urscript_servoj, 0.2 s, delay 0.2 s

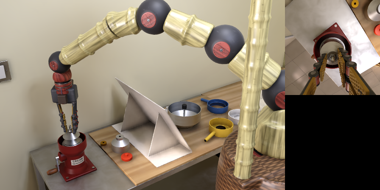R joints -44 55 5 61 0 58 -110, 593 539 987, 0 0 -100, -45 -89 1, 26. Torso joints 318. Camera -569 737 1656, 82 -37 -43, -43 -90 -3
servoj([-0.7631, 0.9594, 0.0938, 1.0699, -0.0015, 1.0159, -1.9129])
rq_move(205)
set_torso([0.318])

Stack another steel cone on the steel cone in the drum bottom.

servoj([-0.7629, 0.9780, 0.1049, 1.0664, -0.0016, 0.9889, -1.9131])
rq_move(254)
